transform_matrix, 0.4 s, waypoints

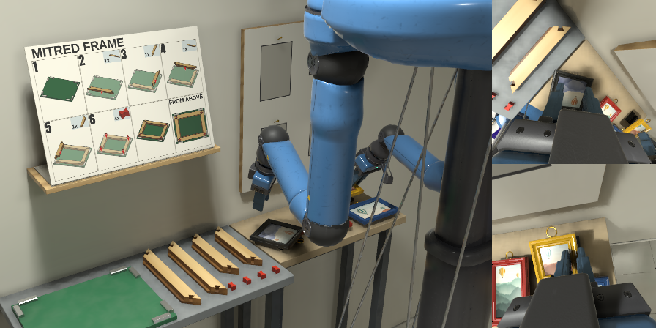R 505 -271 77, 56 5 -83, 5 -100 -3, 15. L 464 119 130, 33 -9 -94, 54 -80 26, 36. Camera -835 1064 946, 75 -52 -40, -56 -83 1
right matrix: 0.829 0.053 0.556 0.505 0.029 -0.998 0.051 -0.271 0.558 -0.026 -0.829 0.077; gripper: 0.015
left matrix: 0.776 0.536 0.331 0.464 0.591 -0.802 -0.087 0.119 0.219 0.263 -0.940 0.130; gripper: 0.036

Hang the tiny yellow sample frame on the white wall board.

right matrix: 0.615 0.104 0.782 0.492 0.026 -0.993 0.112 -0.237 0.788 -0.049 -0.613 0.103; gripper: 0.000
left matrix: 0.776 0.536 0.331 0.464 0.591 -0.802 -0.087 0.118 0.219 0.263 -0.940 0.130
